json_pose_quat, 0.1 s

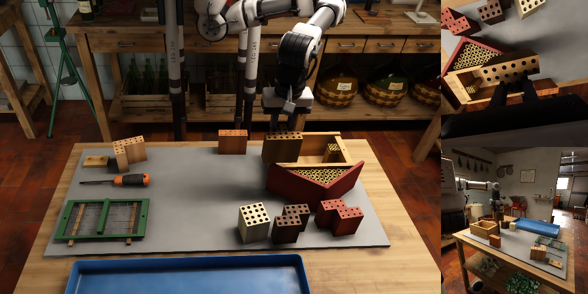R 684 152 215, 0 0 -100, 1 -100 0, 28. Base. Camera 1328 -45 754, -74 5 -67, 5 100 2
{"arm": {"position": [0.684, 0.152, 0.215], "rotation": [0.001, 1.000, 0.007, 0.000], "gripper": 0.028}, "base": [0.000, 0.000, 0.000]}

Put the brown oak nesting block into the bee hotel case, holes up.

{"arm": {"position": [0.662, 0.198, 0.215], "rotation": [0.001, 1.000, 0.000, 0.000], "gripper": 0.000}}
